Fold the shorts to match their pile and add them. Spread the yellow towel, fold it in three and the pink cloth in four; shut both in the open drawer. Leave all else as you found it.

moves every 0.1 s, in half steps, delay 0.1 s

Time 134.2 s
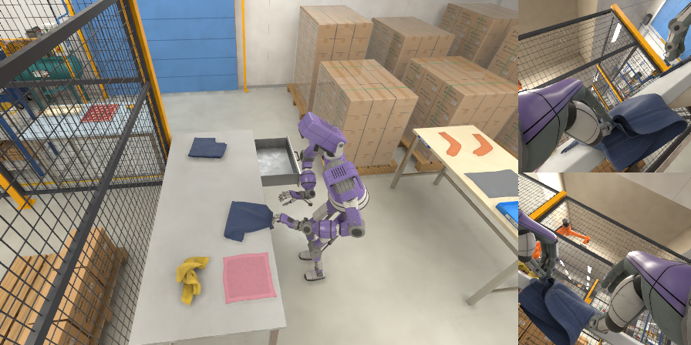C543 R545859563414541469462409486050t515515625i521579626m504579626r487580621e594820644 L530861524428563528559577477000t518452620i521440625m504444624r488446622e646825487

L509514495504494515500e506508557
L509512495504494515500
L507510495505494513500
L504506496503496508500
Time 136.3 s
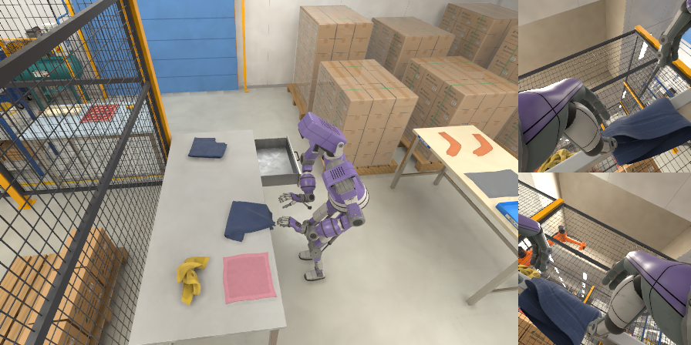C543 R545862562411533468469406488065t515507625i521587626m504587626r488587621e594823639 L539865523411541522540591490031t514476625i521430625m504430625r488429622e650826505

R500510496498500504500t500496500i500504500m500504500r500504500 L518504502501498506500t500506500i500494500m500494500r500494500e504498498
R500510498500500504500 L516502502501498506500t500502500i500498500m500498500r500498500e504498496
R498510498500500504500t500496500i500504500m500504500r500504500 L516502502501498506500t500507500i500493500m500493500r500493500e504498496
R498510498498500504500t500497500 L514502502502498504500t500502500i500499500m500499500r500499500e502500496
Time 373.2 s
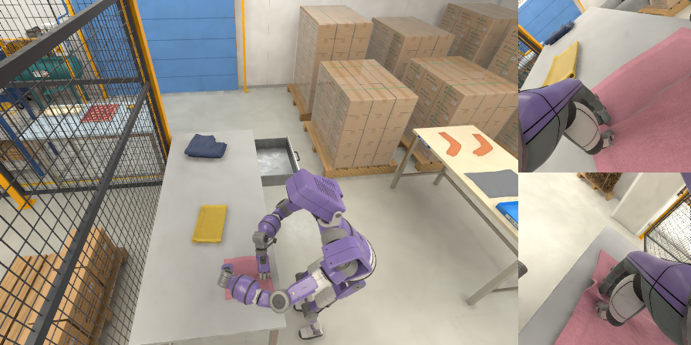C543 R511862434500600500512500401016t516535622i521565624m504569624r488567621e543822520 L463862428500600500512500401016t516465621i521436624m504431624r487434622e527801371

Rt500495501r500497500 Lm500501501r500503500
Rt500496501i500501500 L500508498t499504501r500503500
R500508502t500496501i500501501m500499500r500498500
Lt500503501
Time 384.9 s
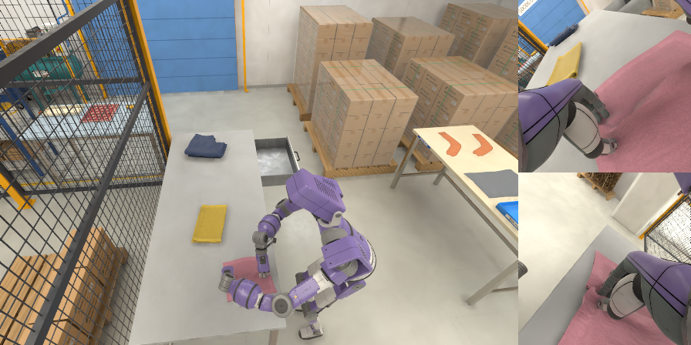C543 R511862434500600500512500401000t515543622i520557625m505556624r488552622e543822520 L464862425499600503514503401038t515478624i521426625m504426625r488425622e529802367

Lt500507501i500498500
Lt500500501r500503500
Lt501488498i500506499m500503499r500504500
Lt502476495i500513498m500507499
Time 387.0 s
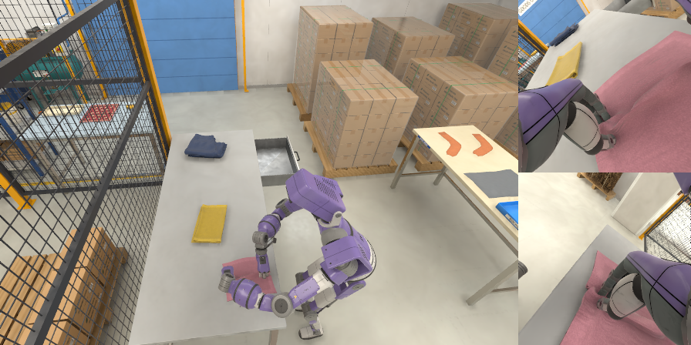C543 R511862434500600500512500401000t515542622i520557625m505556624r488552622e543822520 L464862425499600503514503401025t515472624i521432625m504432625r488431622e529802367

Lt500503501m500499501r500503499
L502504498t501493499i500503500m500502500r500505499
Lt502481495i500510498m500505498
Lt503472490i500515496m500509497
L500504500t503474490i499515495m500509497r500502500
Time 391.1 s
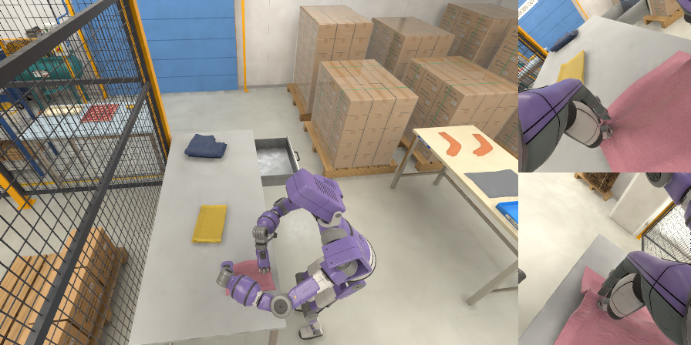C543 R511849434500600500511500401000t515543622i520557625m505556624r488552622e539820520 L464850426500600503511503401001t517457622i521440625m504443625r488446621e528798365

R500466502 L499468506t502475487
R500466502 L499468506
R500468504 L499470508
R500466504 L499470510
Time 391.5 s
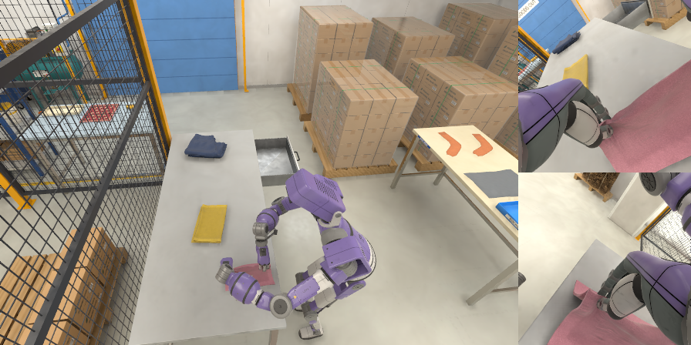C543 R511841434500600500511500401000t515543622i520557625m505556624r488552622e536818520 L464843427500600503511503401001t517458622i521440625m504443625r488447621e527795364

R500466504 L499470510
R499468506 L501470512
R499470508 L500470514
R499470512 L498472518e489482505
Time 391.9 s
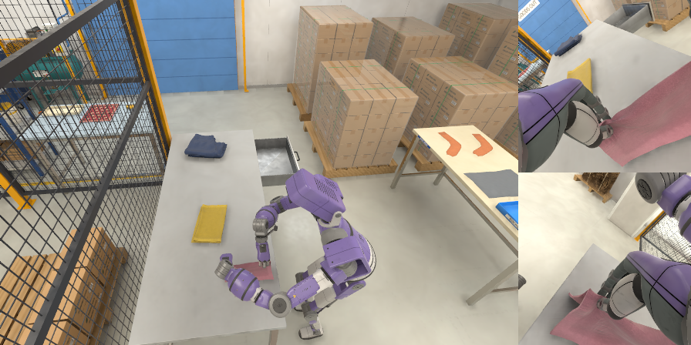C543 R511834435500600500511500401000t515543622i520557625m505556624r488552622e533815520 L464837429500600503511503401001t517458622i521440625m504443625r488447621e525793365

R498472514 L498476522
R498478520502500500500 L497480524502502500500
R497484526506500501500 L497486528
R495486530506500501500 L497488530504500500500
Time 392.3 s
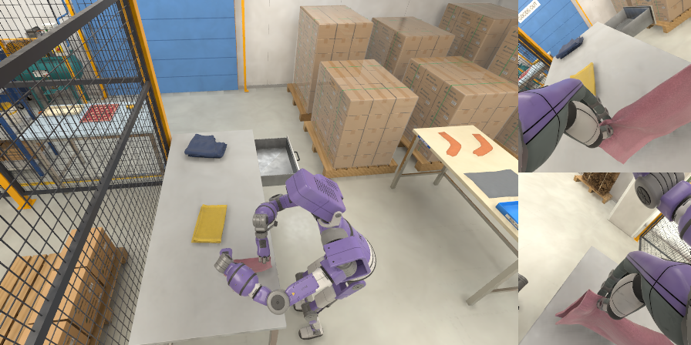C543 R511828438500600501511500401000t515543622i520557625m505556624r488552622e532813522 L463831434500600504511504401001t517458622i521440625m504443625r488447621e523790366

R497490530506500501500 L497490528
R497494526506500501500 L497494526502500500500
R498496522506500501500 L498496522502500500500
R498498518 L498498516
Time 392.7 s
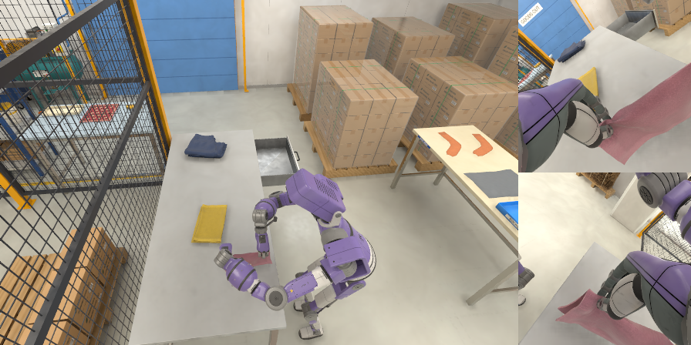C543 R510826445499600505511505401000t515543623i520557625m505556624r488552622e531810526 L463829440500600506511506401001t517457622i521440625m504443625r488447621e521789370

R499500512502500500500 L499498510502500500500
hold
hold
hold
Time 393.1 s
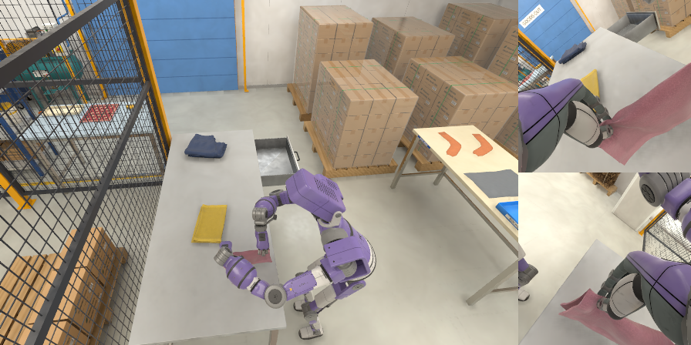C543 R510826448499600507511507401000t515542623i520557625m505556624r488552622e532809527 L462829442500600507511507401001t517457622i521440625m504443625r488447621e521790372

hold
hold
hold
hold
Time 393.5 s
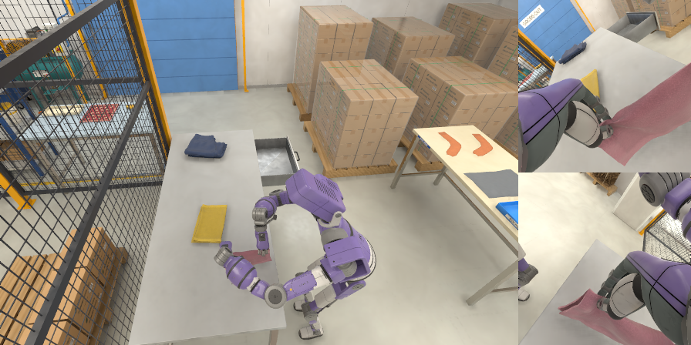C543 R510826447499600507511507401000t515542623i520557625m505556624r488552622e532809527 L462829442500600507511507401001t517457622i521440625m504443625r488447621e521790372

hold
hold
hold
hold
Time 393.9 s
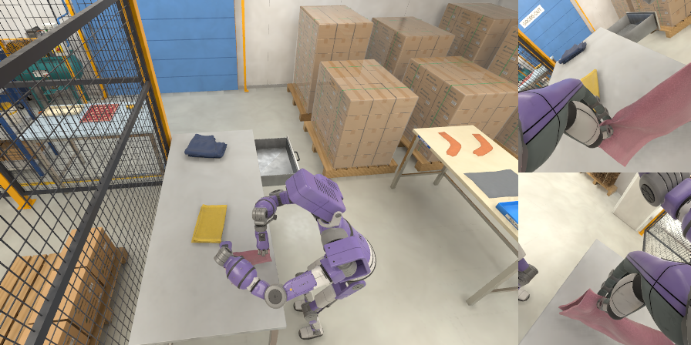C543 R510826447499600507511507401000t515542623i520557625m505556624r488552622e532809527 L462829442500600507511507401001t517457622i521440625m504443625r488447621e521790372

hold
hold
hold
hold
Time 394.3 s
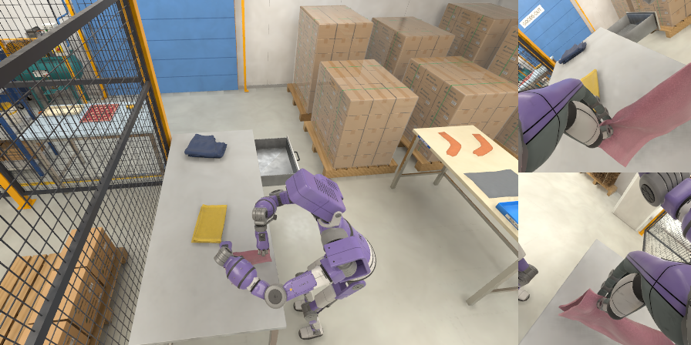C543 R510826447499600507511507401000t515542623i520557625m505556624r488552622e532809527 L462829442500600507511507401001t517457622i521440625m504443625r488447621e521790372

hold
hold
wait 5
R500504498 L498504498
R500510496 L498510496
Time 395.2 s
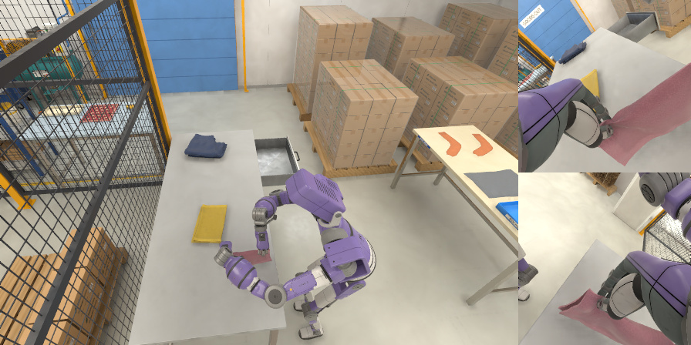C543 R510826447499600507511507401000t515542623i520557625m505556624r488552622e532809527 L462829442500600507511507401001t517457622i521440625m504443625r488447621e521790372

R501516492 L501516494502500500500
R501520490 L501520492504500502500
R501526488 L501524490
R502528484 L502528486504500500500
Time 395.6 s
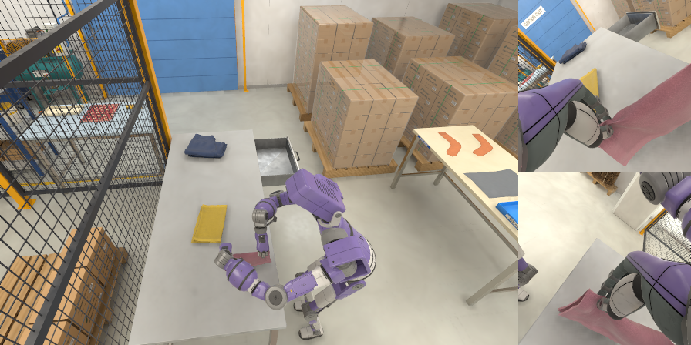C543 R510829446499600507511507401000t515542623i520557625m505556624r488552622e532810526 L462832441499600508511508401001t517457622i521440625m504443625r488447621e522792371

R502528482 L502526484506500501500
R502528482502500500500r500499500 L504526482506500501500t502475488
R504526480 L502524480504500500500
R502524478502500500500 L502524480504500500500
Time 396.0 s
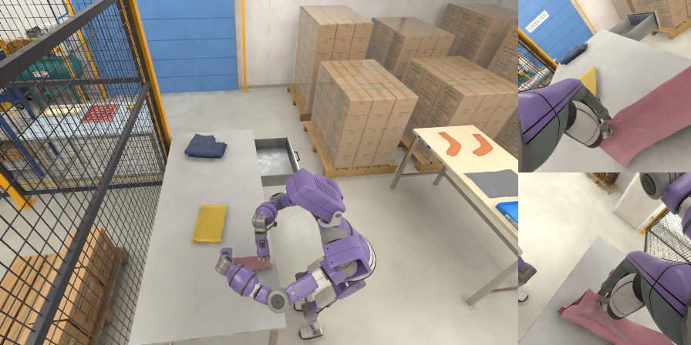C543 R510835442499600508511508401000t515542623i520557625m505556624r488552622e534813524 L463838438499599512511512401001t517457622i521440625m504443625r488447621e525795369

R503526476504500500500 L502522478506500501500
R503524474506500503500 L503522476506500501500
R503522474506500503500 L503522474506500501500
R503520474504500500500 L503520476506500501500
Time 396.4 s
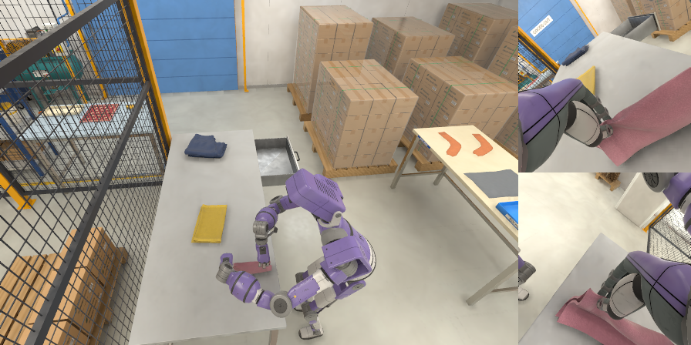C543 R511841437499599511511511401000t515542623i520557625m505556624r488551622e533815519 L463843433498599516511516402000t517457622i521440626m504443625r488447621e527798366

R503522474506500501500 L503520476506500501500
R503522474506500501500 L503520474506500501500
R503520472506500501500 L503520472508500501500
R503520472506500501500 L503518474508500501500
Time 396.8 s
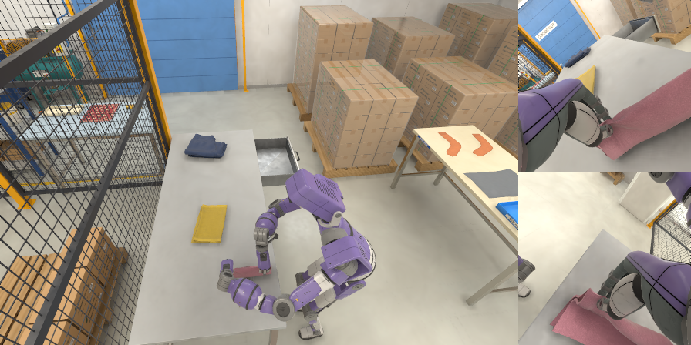C543 R511845432498599515511515402000t515542623i520557625m505555624r488551622e532817513 L464847428498598520511520403000t517457622i521440626m504443625r488447621e530801364

R503522472 L505520474506500501500e509506487
R503520472504500502500 L503518474506500501500
R505520472506500501500 L503520474508500501500
R503520472506500501500 L503518474508500501500
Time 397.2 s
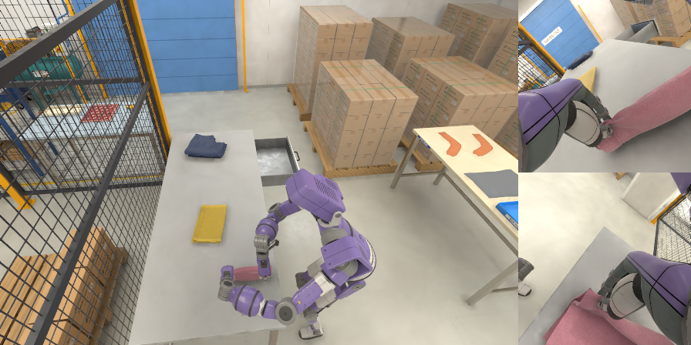C543 R512850426498598519511519402000t515542623i520557625m505555624r488551622e531819507 L464851422497597525510526404000t517457622i521440626m504443625r488447621e533803361

R503520472506500501500 L503518472506500501500
R503518472 L503518472506500501500
R503518472504502500500 L503518474508500501500
R503518472506500501500 L503516474508500501500
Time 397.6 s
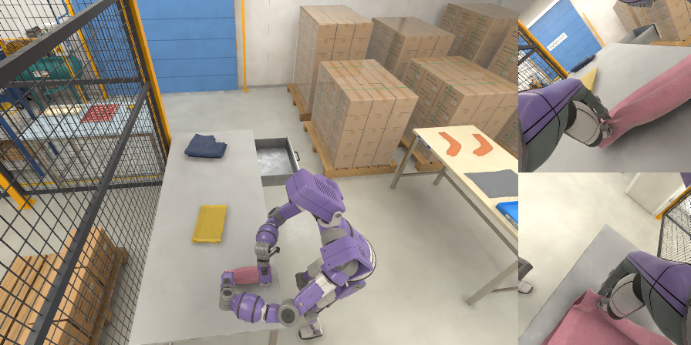C543 R513854420498597523511523403000t515542623i520557625m505555624r488551622e530820500 L465855417496595531510531405000t517456622i521440626m504443625r488447621e535805360

R503516474506500503500 L503514476508500501500
R502514478504500502500 L502514478506500501500
R502510482502500500500 L502510484504500500500
R501506488502500500500 L501506490
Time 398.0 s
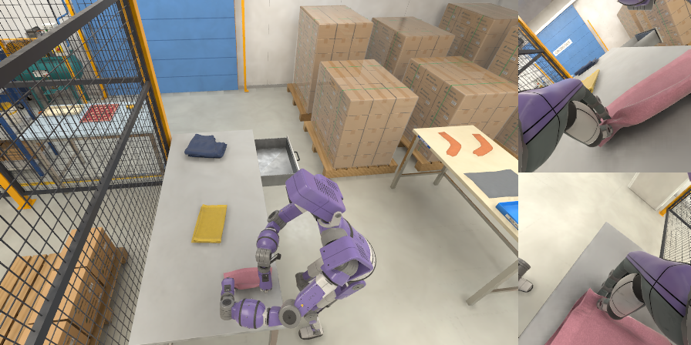C543 R513858414497596527510527404000t515542623i520557625m505555624r488551622e530820493 L465858412496593536510536407000t517456622i521439626m504443625r488447621e536807360

hold
R500500498 L500500498
hold
hold
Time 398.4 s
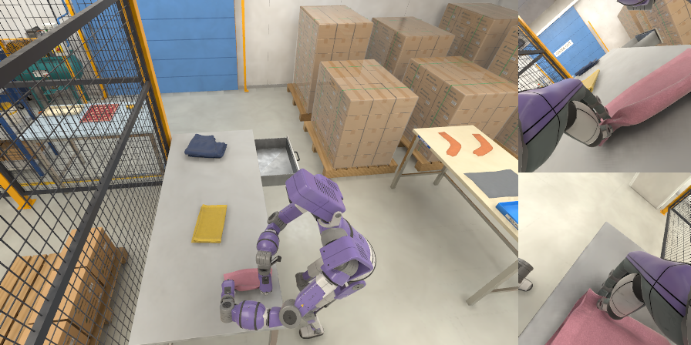C543 R513859413497596528510528404000t515542623i520557625m505555624r488551622e530820491 L466859410496593537510537408000t517456622i521439626m504443625r488447621e537807360

L500500500502500500500 B499500500
B490501500
B476502500
B462503500
B456503499
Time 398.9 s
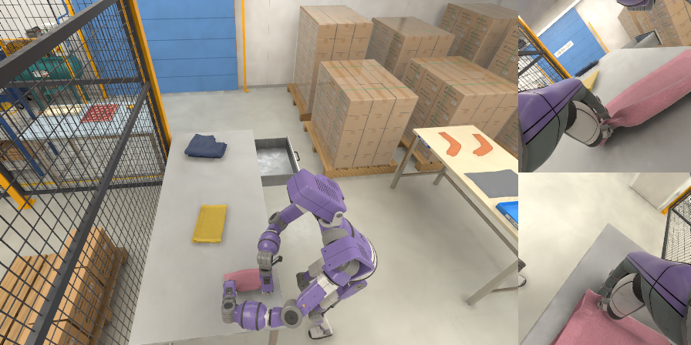C543 R517859413498596527510528404000t515542623i520557625m505555624r488551622e534820492 L469860410496593538510538408000t517456622i521439626m504443625r488447621e541807360

B460503499
Li498520492 B473502500
hold
hold
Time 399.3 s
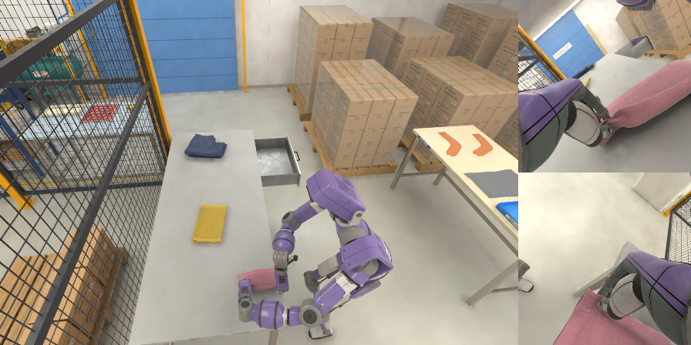C543 R535858414497596527510528404000t515542623i520557625m505555624r488551622e551820492 L487858411495593537510538408000t517456622i521439626m504443625r488447621e558807361

hold
Li501521492
hold
R502500500
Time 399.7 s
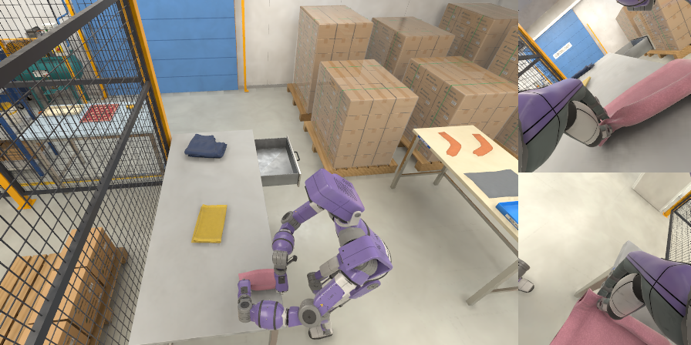C543 R534859414497596527510528404000t515542623i520557625m505555624r488551622e550820492 L486859411496593538510538408000t516456622i520439626m504443625r488447621e557807361

hold
hold
hold
R501494486496500500500 L502494484496500500500
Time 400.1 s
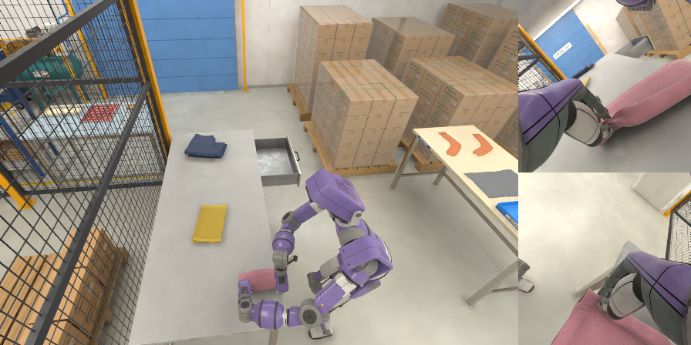C543 R534859414497596527510528404000t515542623i520557625m505555624r488551622e550820492 L486859411496593538510538408000t517456622i522439626m504443625r488447621e557807361

R503488472490500499500t503522490i500484494m500494497r500501500 L503488470490500499500t501480490i498518493m501508496r500499500
R503476474486504499500t501506497i501495498m500502499r500508500 L503476474490496499500t499496498i499507497m500500499r500493500
R505468488486508499500t500495501i501500500m500503501 L504466484494492497500t498506502i499503499m500498500
R504466498486510499500t499486502i500508500m500509501r500511500 L505466490496490500500t498515502i500495499m500492500r500492500
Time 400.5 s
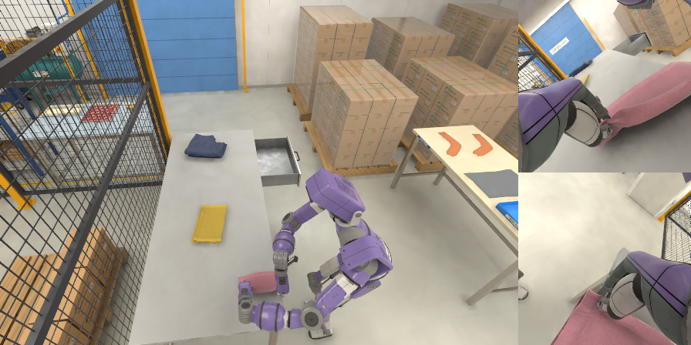C543 R535856409498598521509522403000t516542623i521557625m504556624r488553622e551820491 L487856406496594533511533406001t517457622i521439626m504443625r488445621e559805357

R502470500486510499500t499490502i499504500m499504501r500504500 L503470492498490500500t498512502i500500499m500496500r500497500
R501476506488510499500t500488501i499508500m500507500r500507500 L507476491500490500500t499514501i500493500m500493500r500493500
R501482512488510501500t500497500i500502500m500501500r500502500 L511482491502490500500t500504500i500498500m500498500r500496500
R502484516488510501500t500494500i500506500m500506500r500507500 L515484492504488500500t500506500i500493500m500493500r500492500
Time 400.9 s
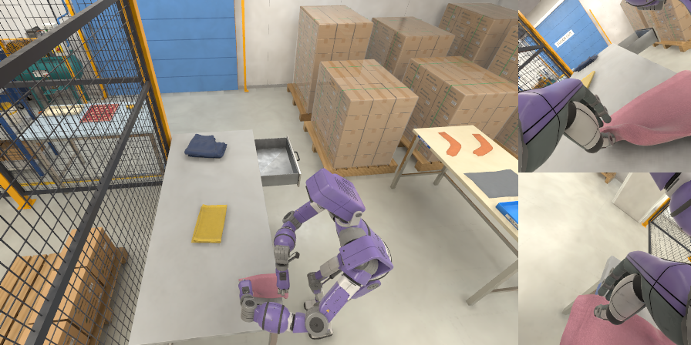C543 R535849409500599512502512401018t515530625i521563625m504563625r488563622e552821494 L488850404494595530518531407020t515471624i521437625m504436625r488438621e563804351

R502486520488512501500t500499500i500502500m500502500r500503500 L517484494506488503500t500501500i500498500m500498500r500497500
R502486522488512501500t500494500i500507500m500507500r500507500 L519488492506488503500t500506500i500493500m500493500r500493500
R502488522488512501500t500498500i500501500m500502500r500502500 L519488492506488503500t500502500i500498500m500498500r500497500
R502490522488510503500t500493500i500506500m500507500r500506500 L519488494506488503500t500507500i500493500m500493500r500493500
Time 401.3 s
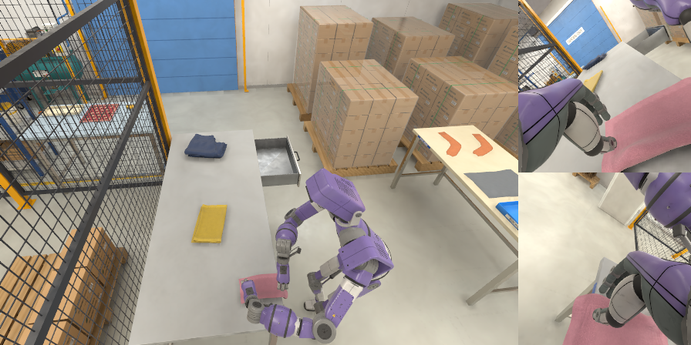C543 R536846413500600502493502400028t515526625i521568625m504568625r488569622e556823501 L491846403490594533526534410030t515476624i521431625m504431625r488431621e570805345

R501490524488510503500t500498500i500501500m500502500r500502500 L521490494506488503500t500502500i500498500m500498500r500498500
R501490524488512501500t500493500i500507500m500507500r500507500 L523490494506488503500t500506500i500494500m500494500r500494500
R501490524488512501500t500498500i500502500m500501500r500502500 L523492494506488501500t500502500i500498500m500498500r500498500e537494474
R501492524488510503500t501494500i500506500m500505500r500505500 L523492494508488501500t501505500i500496500m500496500r500496500
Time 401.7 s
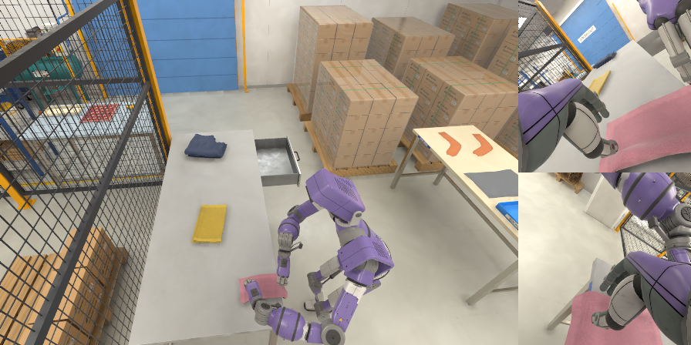C543 R536844417498600493485492401038t514520625i521573625m504574625r488574622e561825509 L496844401485592535534538414040t514481624i521425625m504425625r488425622e578806340

R501492524488510503500 L523492494508488503500
R504494523488512503500 L525494495506488503500
R504494521488512503500t500499500 L523494494506488503500t500501500i500499500m500499500r500499500
R502494522488510503500m500501500r500501500 L525494497508488503500r500499500
